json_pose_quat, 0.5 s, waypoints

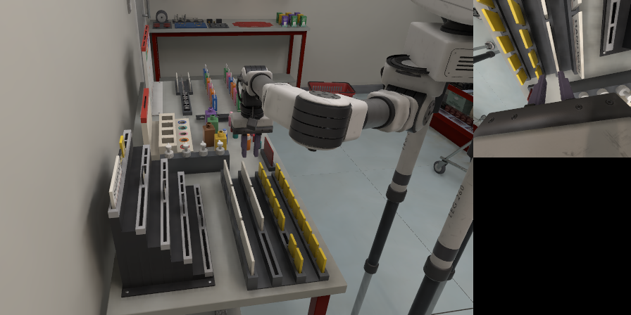R 603 -91 124, 1 -1 -100, 98 22 1, 24. Base. Camera 610 822 656, 3 -86 -52, -100 -5 3
{"arm": {"position": [0.603, -0.091, 0.124], "rotation": [0.006, 0.624, 0.781, -0.001], "gripper": 0.024}, "base": [0.000, 0.000, 0.000]}

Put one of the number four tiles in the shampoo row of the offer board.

{"arm": {"position": [0.563, -0.116, 0.079], "rotation": [0.002, 0.623, 0.782, -0.002]}}
